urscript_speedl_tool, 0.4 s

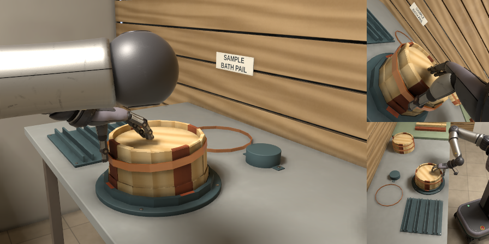R -121 278 741, 30 94 19, 79 -35 51, 81, tips 12 -11 103, 17 88 105, 3 90 105, -10 90 102. Base. Camera 380, 0 29 96, 100 0 0

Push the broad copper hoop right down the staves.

speedl(in_tool([0.000, 0.016, 0.008, -0.01, 0.00, 0.00]), a=5)
rq_move(0)
set_thumb([0.000, 0.000, 0.000])
set_index([0.000, 0.000, 0.000])
set_middle([0.000, 0.000, 0.000])
set_ring([0.000, 0.000, 0.000])
set_base([0.000, 0.000, 0.000])
